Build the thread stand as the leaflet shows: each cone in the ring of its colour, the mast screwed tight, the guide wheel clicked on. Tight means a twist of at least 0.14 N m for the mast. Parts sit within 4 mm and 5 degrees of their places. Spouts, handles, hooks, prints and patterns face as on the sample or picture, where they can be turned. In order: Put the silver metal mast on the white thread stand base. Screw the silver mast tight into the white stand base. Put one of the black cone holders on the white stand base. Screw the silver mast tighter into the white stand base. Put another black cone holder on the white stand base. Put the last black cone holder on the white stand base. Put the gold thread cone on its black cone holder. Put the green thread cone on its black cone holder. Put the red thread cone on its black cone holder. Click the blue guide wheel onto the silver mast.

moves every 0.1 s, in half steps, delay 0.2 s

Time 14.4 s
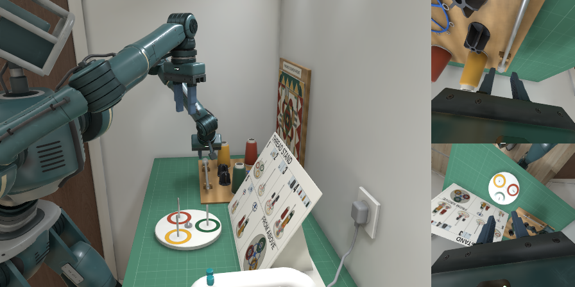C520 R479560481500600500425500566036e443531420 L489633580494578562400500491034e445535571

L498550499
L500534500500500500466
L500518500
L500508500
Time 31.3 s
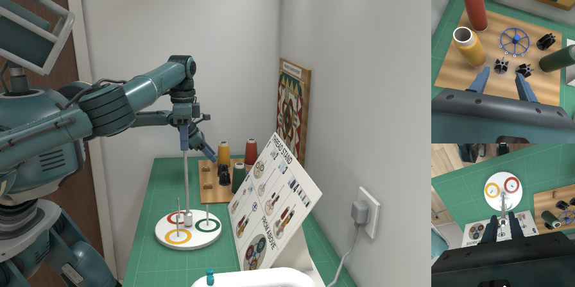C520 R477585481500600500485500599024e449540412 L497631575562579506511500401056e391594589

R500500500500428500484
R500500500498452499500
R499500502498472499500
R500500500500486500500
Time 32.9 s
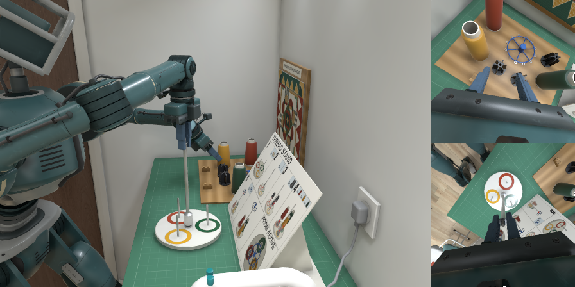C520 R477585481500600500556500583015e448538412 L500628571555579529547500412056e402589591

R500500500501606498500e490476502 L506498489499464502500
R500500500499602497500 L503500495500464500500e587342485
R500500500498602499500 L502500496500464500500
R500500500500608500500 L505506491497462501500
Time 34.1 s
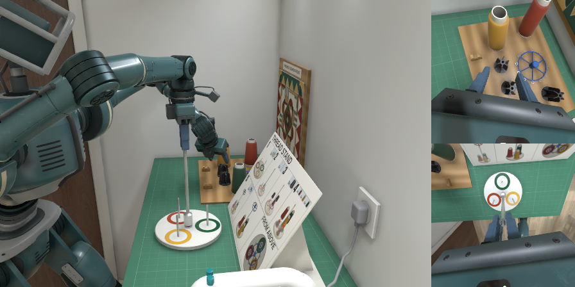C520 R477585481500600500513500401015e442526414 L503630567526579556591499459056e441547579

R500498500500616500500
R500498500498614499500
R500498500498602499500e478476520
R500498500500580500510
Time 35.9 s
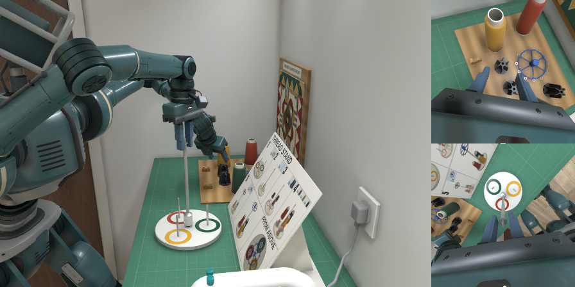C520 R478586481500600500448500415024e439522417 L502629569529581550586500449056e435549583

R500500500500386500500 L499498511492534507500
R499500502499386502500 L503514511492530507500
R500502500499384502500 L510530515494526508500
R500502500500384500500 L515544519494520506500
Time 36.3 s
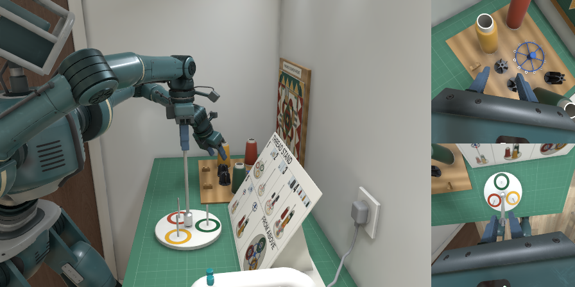C520 R477585481500600500528500404024e442526414 L502628571536586537572500430056e421562591

R501500498500384500500 L518554521495514504500
R500500500500384500500 L519558519499508502500
R500500500500384500500 L521552516500504500500
R500500500500386500500 L515542510
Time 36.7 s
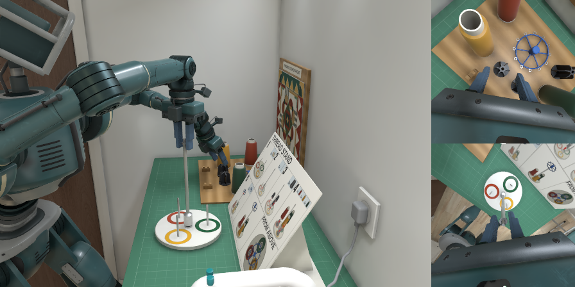C520 R477585481500600500590500456024e445531413 L505636575537589527560499420056e420566591

R500500500499384502500e505514498 L511528508498500499482
R500502500499384502500 L507514504500500500500
R500500500500384500500 L504506502
R500500500500384500500
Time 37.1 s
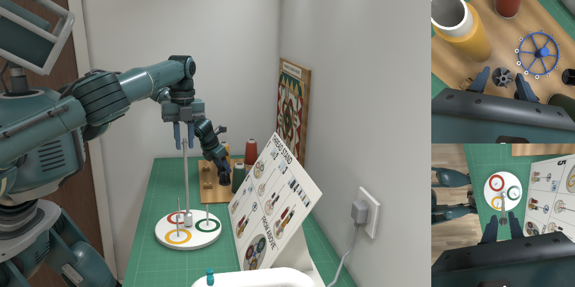C520 R477585481500600500593500536024e447535412 L508645577538589526559499419054e429556588

R500500500500384500500
R499500502499384502500
R500500500499384502500
R500502500500384500500
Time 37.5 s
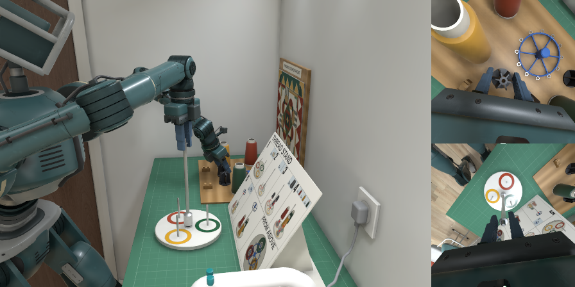C520 R477585481500600500536500593024e449539412 L509646578537589527559499419042e430556587

R500502500500388500500
R500500500500406500500
R500500500499428502484
R500500500500452500500
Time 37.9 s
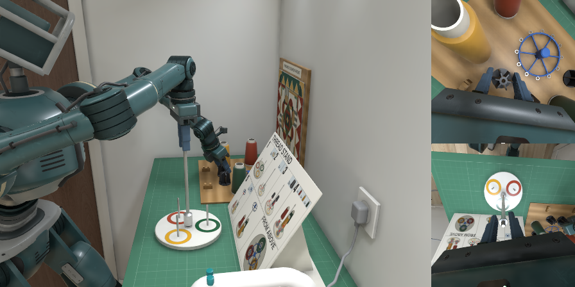C520 R477586481500600500456500590024e450542411 L509646578537589527559500419042e430556587

R500500500500472500500
hold
hold
R500500500500500500500
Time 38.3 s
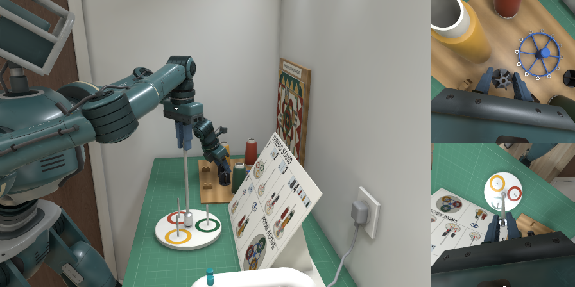C520 R477585481500600500426500567015e450544412 L509646578537589527559499419042e430556587

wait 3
R500500500500546500500
R500500500500592500500e495482502
R500500500500616500500
R500500500498616499500
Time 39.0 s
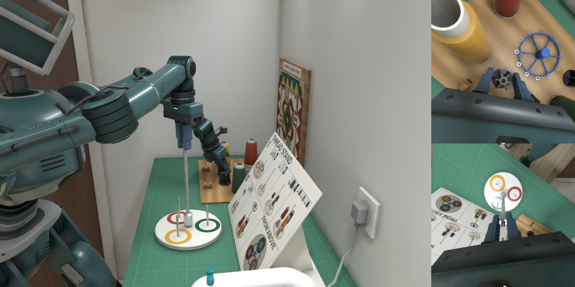C520 R477585481500600500432500573015e450544412 L509646578537589527559499419042e430556587

R500500500498616499500
R500500500499616497500
R501500498499616497500
R501500498500616500500
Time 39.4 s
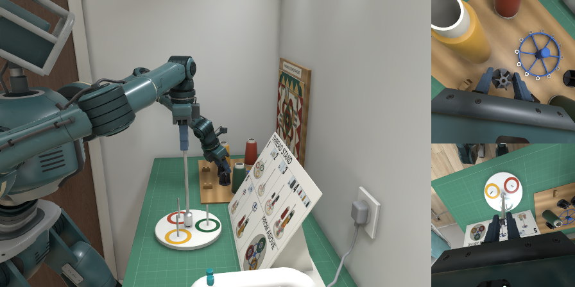C520 R477586481500600500508500600015e449540412 L509646578537589527559500419042e430556587

R501500498500616500500
R500500500500614500500
R501500498500616500500e490476502
R501500498501616498500
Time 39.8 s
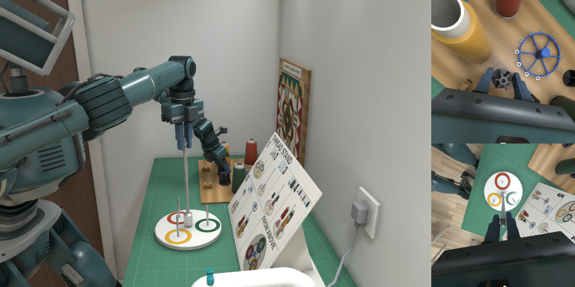C520 R477586481500600500579500561015e448537412 L509646578537589527559500419042e430556587

R501498498499616497500
R501498498498616499500
R498498499498616499500
R498498499500614500500
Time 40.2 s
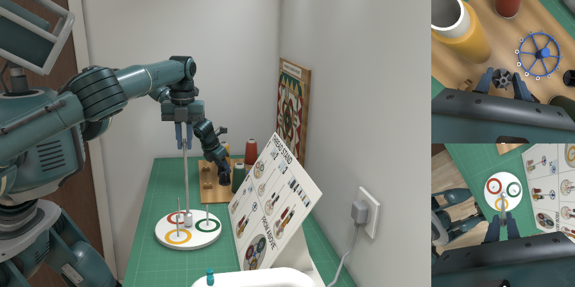C520 R477586481500600500599500484015e446533412 L509646578537589527559500419042e430556587

R498498499500614500500
R498498499500616500500
R498498499498616499500e481472510
R498498499498616499500
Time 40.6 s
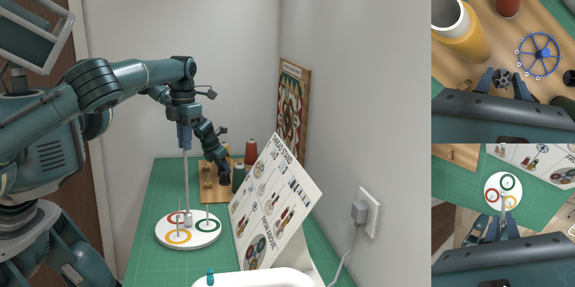C520 R478586481500600500554500416015e444529413 L509646578537589527559499419042e430556587

R498498499498616499500
R498498499500616500500
R497498501500616500500
R499498502500610500500
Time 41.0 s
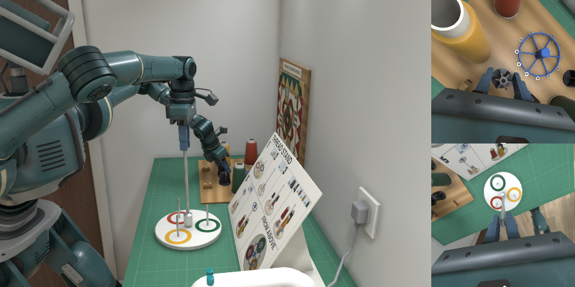C520 R478586481500600500475500403015e440524416 L509646578537589527559500419042e430556587

R499498502500594500500
R499498502500572500510
R499498502498548499509
R500498500498528499500
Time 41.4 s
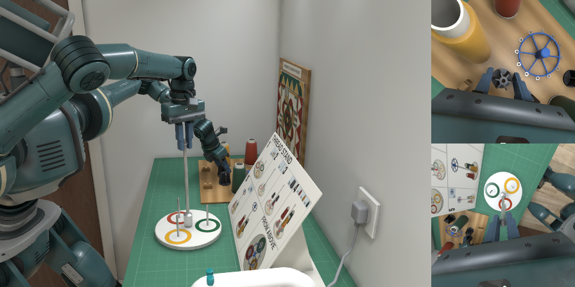C520 R478586481500600500414500448015e437520418 L509646578537589527559500419042e430556587

hold
hold
R500500500500500500500
hold
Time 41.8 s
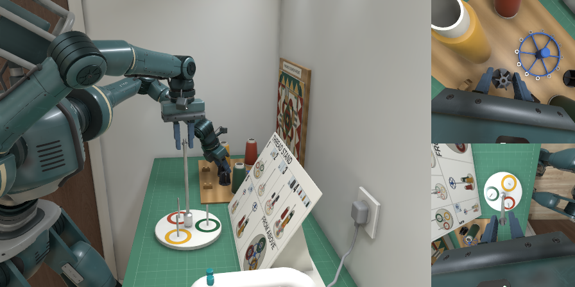C520 R477586481500600500404500471024e436518420 L509646578537589527559500419042e430556587

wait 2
R500500500500454500500e505504496
R500500500500408500500
R500502500500386500500
R501502498500386500500
R501500498500384500500
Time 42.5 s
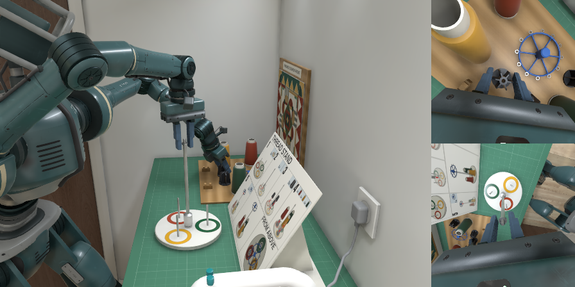C520 R477585481500600500418500443024e437519418 L509646578537589527559499419042e430556587

R500500500499384502500
R499502502499384502500
R502502501500384500500
R501500498500386500500e511516492
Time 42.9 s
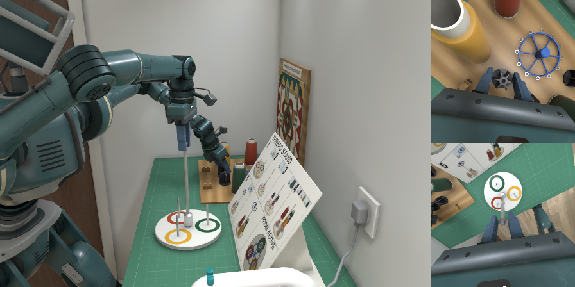C520 R477586481500600500487500401024e441525415 L509646578537589527559499419042e430556587

R500500500500384500500
R500500500500384500500
R500502500500384500500
R500500500500384500500
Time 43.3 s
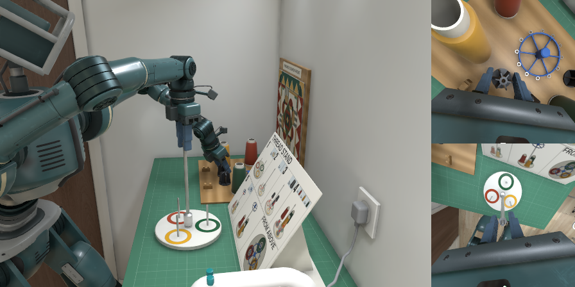C520 R477586481500600500564500423024e444529413 L509646578537589527559499419042e430556587

R499500502499384502500
R500500500499384502500
R500502500500384500500
R500502500500384500500
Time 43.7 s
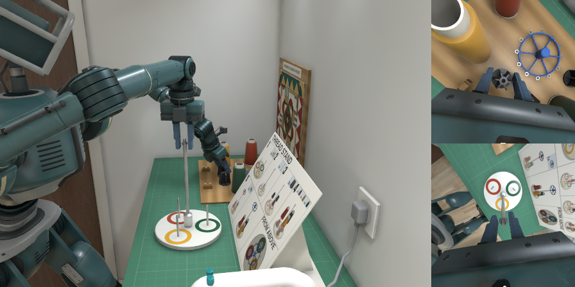C520 R477586481500600500600500496024e447534412 L509646578537589527559499419042e430556587

R500500500500384500500
R500500500499384502500e504510502
R500500500499384502500
R500500500500384500500
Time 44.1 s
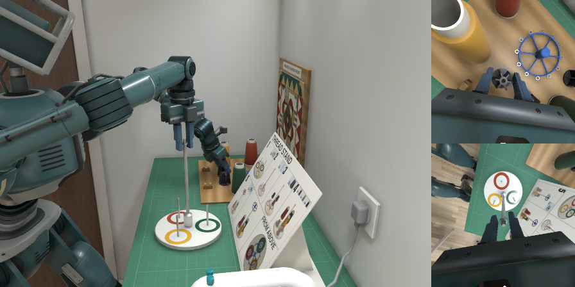C520 R477586481500600500571500571024e448538411 L509646578537589527559499419042e430556587

R500500500500384500500
R502500501500386500500
R499502502499388502500
R500502500499404502500
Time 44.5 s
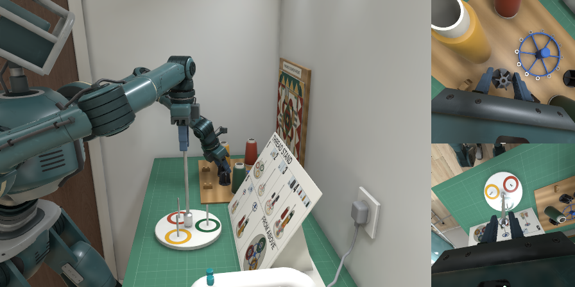C520 R477586481500600500496500600024e449541411 L509646578537589527559500419042e430556587

R500500500500428500484
R500500500500452500500
R500500500500472500500
R500500500500488500500
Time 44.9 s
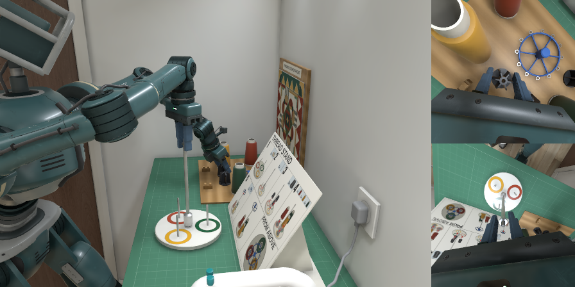C520 R477586481500600500434500575019e450543412 L509646578537589527559500419042e430556587

R500500500500496500500
hold
hold
R500500500500546500500
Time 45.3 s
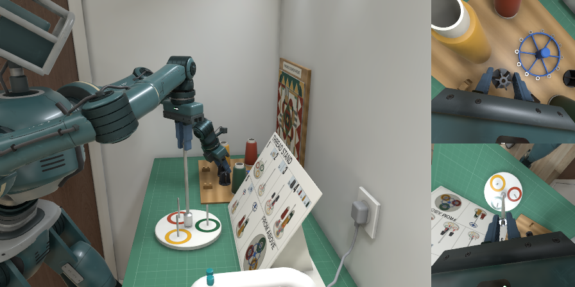C520 R477586481500600500424500566015e450544412 L509646578537589527559500419042e430556587

R500500500500592500500
R500500500500616500500
R500500500500618500500
R500500500498618499500e491478500
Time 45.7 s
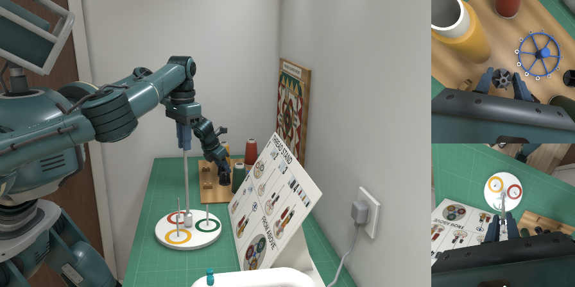C520 R477586481500600500448500585015e450543412 L509646578537589527559500419042e430556587

R500500500498614499500
R500500500498616499500
R501500498501616498500
R501500498501616498500
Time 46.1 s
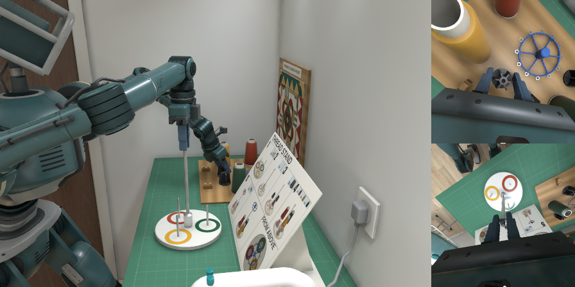C520 R477586481500600500528500596015e449539412 L509646578537589527559499419042e430556587

R500500500500616500500
R501500498500614500500
R501500498498616499500
R501500498498616499500
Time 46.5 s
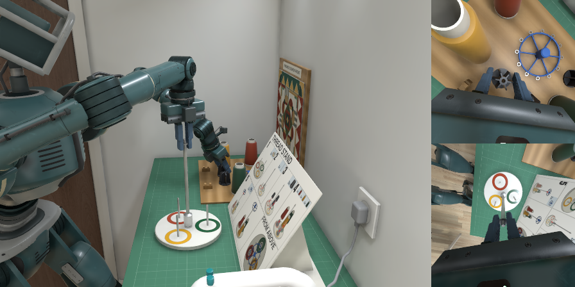C520 R477586481500600500590500544015e448536412 L509646578537589527559500419042e430556587

R498500499498618499500e486474504
R498500499501616498500
R498500499501616498500
R498500499498616499500
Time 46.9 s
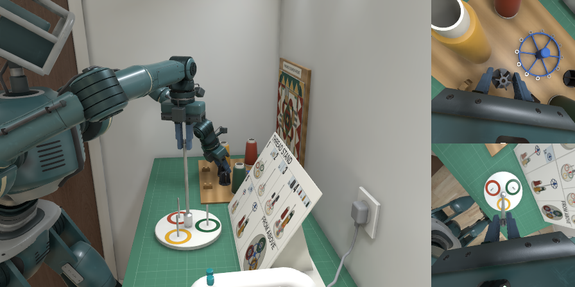C520 R477586481500600500593500464015e446532413 L509646578537589527559500419042e430556587

R498500499498616499500
R498498499500616500500
R498498499500614500500
R498498499500616500500e481472515
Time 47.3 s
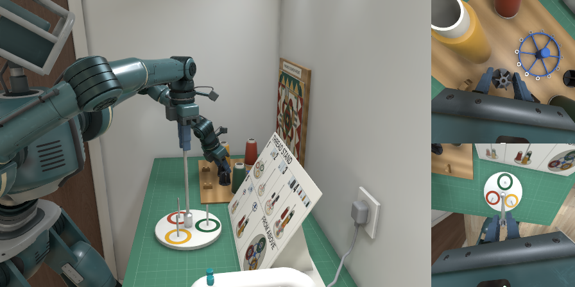C520 R478586481500600500535500406015e443528414 L509646578537589527559500419042e430556587

R498498499500616500500
R497498501500616500500
R499498502500612500500
R499498502500596500500
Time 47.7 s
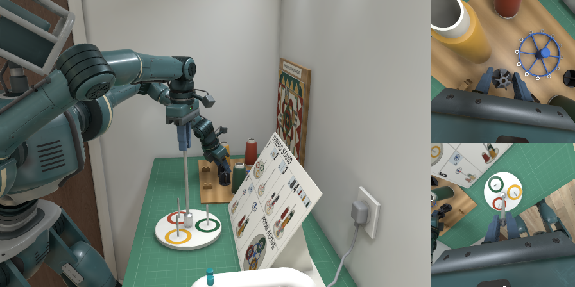C520 R478586481500600500455500411015e440523416 L509646578537589527559499419042e430556587

R499498502500572500510 L500502500
R500498500500546500509
R500500500498528499500
hold
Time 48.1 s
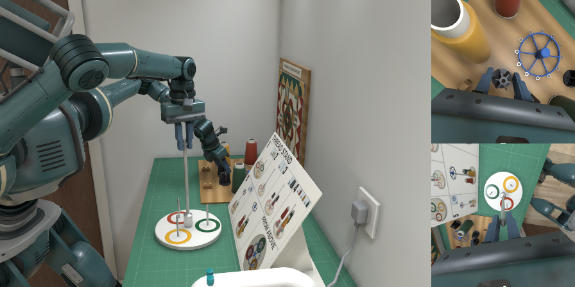C520 R477586481500600500409500459020e437519418 L509646578537589527559500419042e430556587

R500500500500504500500
hold
hold
hold
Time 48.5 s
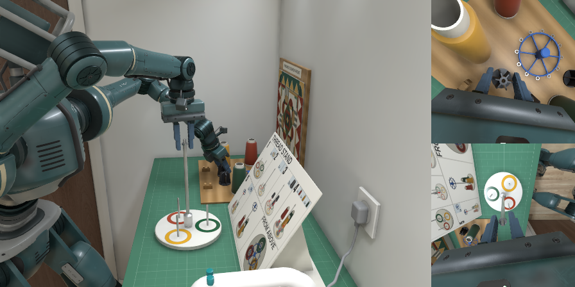C520 R477586481500600500404500471024e436518419 L509646578537589527559500419042e430556587

hold
R499500502500454500500
R499500502499408502500
R501502498499386502500
R503502499500384500500e516520486
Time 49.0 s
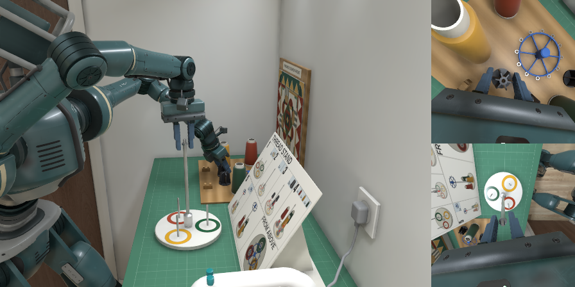C520 R477586481500600500408500460024e436519418 L509646578537589527559499419042e430556587

R500500500500384500500
R500500500500384500500
R500500500500384500500
R502502501500384500500
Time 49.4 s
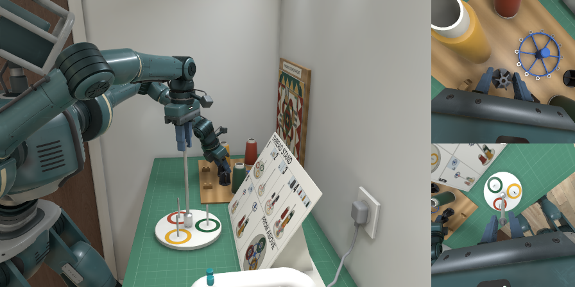C520 R477586481500600500466500406024e440524416 L509646578537589527559499419042e430556587

R500502500500384500500
R500500500500384500500
R500500500499384502500
R500500500499384502500
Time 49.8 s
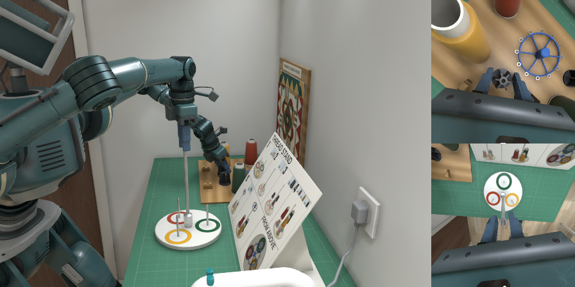C520 R477586481500600500547500412024e444529413 L509646578537589527559500419042e430556587

R500502500500384500500e508514498
R500502500500384500500
R501500503500386500500
R502500501500384500500
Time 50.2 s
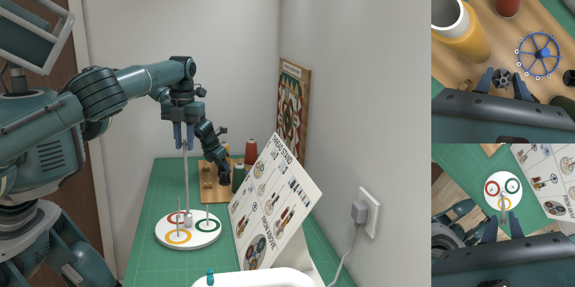C520 R477586481500600500597500476024e446533412 L509646578537589527559500419042e430556587

R500500500500384500500
R500500500499384502500
R500502500499386502500
R500502500500384500500
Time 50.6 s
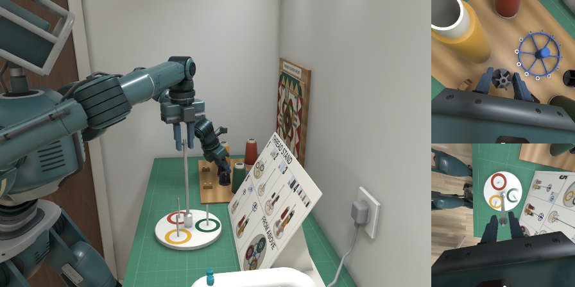C520 R477586481500600500577500563024e448538412 L509646578537589527559499419042e430556587

R500500500500382500500
R500500500500384500500
R500500500499386502500
R500500500499388502500
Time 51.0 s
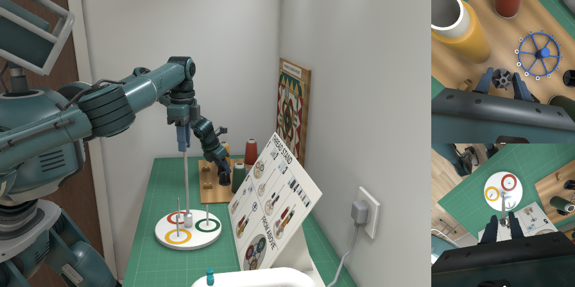C520 R477586481500600500516500599024e449541411 L509646578537589527559499419042e430556587

R501500503500406500500e501504503
R502502501500428500484
R500500500498452499500
R500500500500472500500
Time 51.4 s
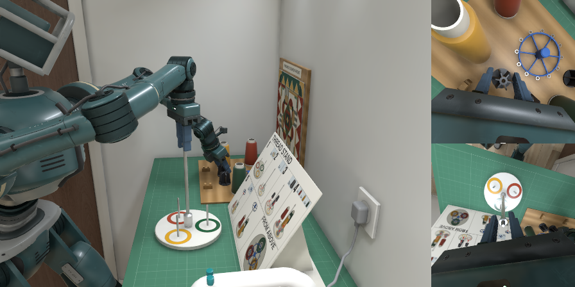C520 R477586481500600500443500582024e450543412 L509646578537589527559500419042e430556587

R500500500500488500500
hold
hold
hold
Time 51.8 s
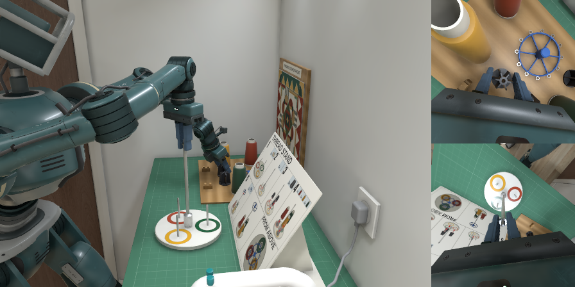C520 R477586481500600500425500566015e450544412 L509646578537589527559500419042e430556587

hold
R500500500500546500500
R500500500500592500500
R500500500500614500500
R500500500500616500500
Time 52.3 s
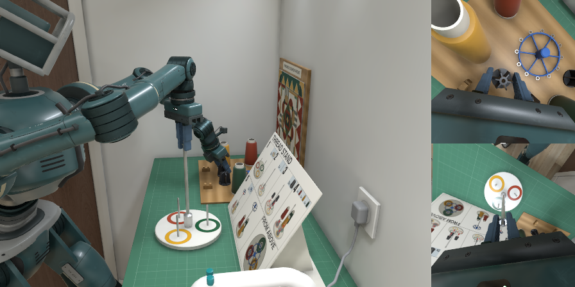C520 R477586481500600500440500580015e450544412 L509646578537589527559499419042e430556587

R500500500500616500500
R500500500501616498500
R500500500499618497500
R500500500500616500500e493478501
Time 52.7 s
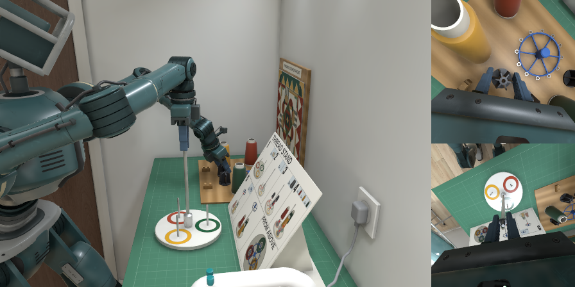C520 R477586481500600500518500598015e449541412 L509646578537589527559500419042e430556587

R500500500500616500500
R500500500500616500500
R500500500500616500500
R500500500498616499500
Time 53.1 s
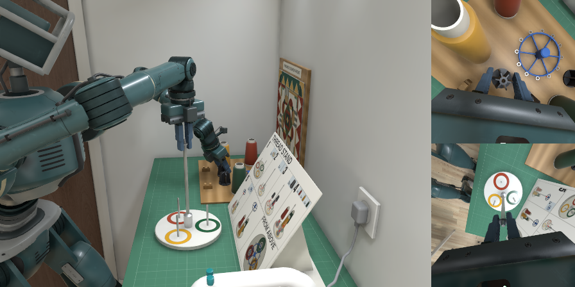C520 R477586481500600500585500553015e448537412 L509646578537589527559500419042e430556587

R501500498498616499500
R501500498499618497500
R500500500501618498500
R500500500499616497500e486474506
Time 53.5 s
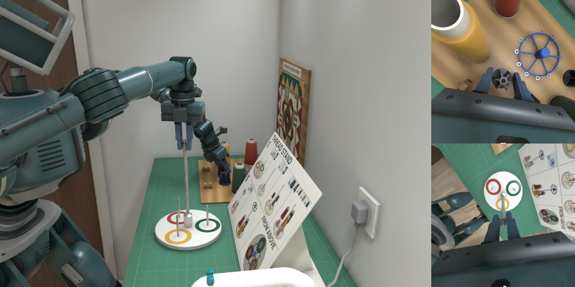C520 R477586481500600500596500474015e447534412 L509646578537589527559500419042e430556587

R498500499498614499500
R498498499498616499500
R498498499500616500500
R498498499500612500500
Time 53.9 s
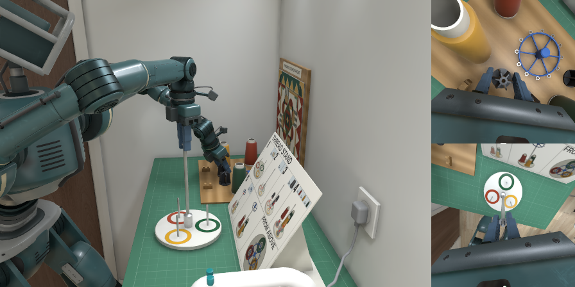C520 R477586481500600500545500411015e444530413 L509646578537589527559500419042e430556587

R498498499498592499500
R500498500498570499500
R500498500500558500500
R498498499500556500500e486482509
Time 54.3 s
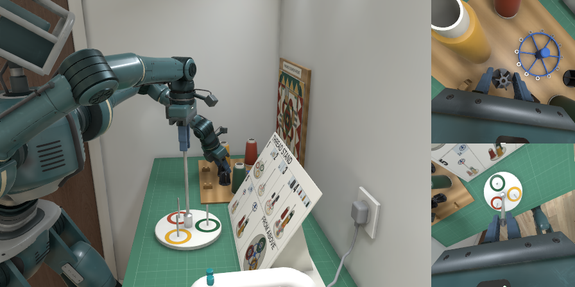C520 R478586481500600500475500403015e442526415 L509646578537589527559500419042e430556587

R497498501500556500500
R499498502500554500500
R500498500500554500500
R500498500500556500500
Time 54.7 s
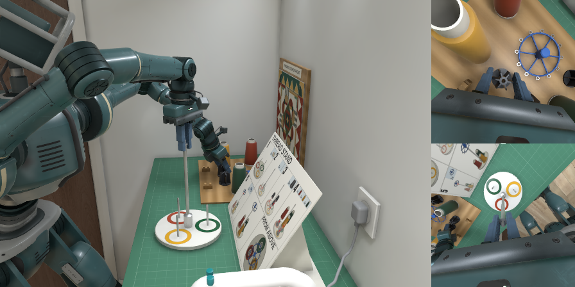C520 R477586481500600500439500421015e439523416 L509646578537589527559500419042e430556587

R500498500498556499500
R499498502498554499500
R499498502500542500500
R500500500500486500500 L500500500
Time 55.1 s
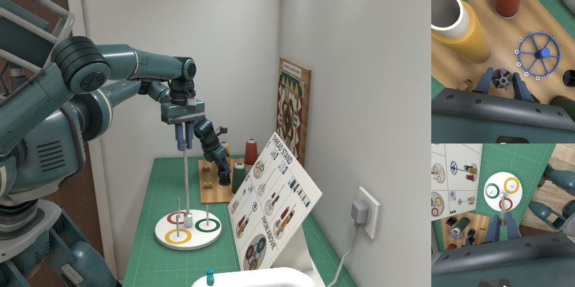C520 R477586481500600499413500450015e438520418 L509646578537589527559500419042e430556587

R500500500500470500500
hold
hold
hold
